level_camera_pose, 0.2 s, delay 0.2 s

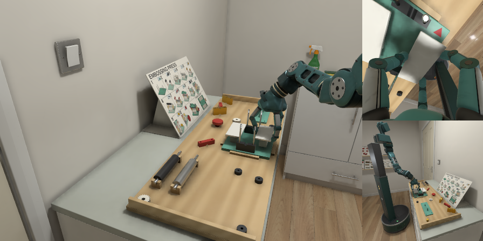R 323 447 864, -1 100 0, 92 1 -40, 76, tips 0 -42 154, 42 24 153, -42 24 153. Base. Camera 528, 0 42 91, 100 1 0
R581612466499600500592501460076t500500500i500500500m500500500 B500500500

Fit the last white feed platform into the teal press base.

R581613466499600500592501460061t500530490i484490497m515491497
